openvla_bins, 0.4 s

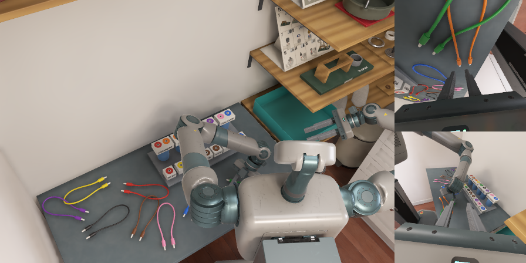R 472 15 1586, -88 33 34, -6 -78 62, 39. L 149 291 1685, -49 81 31, 69 58 -44, 29. Base. Camera 1559, 3 -62 -78

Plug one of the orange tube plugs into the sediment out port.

128 128 128 128 128 128 79 128 144 148 128 128 128 58 128 128 128
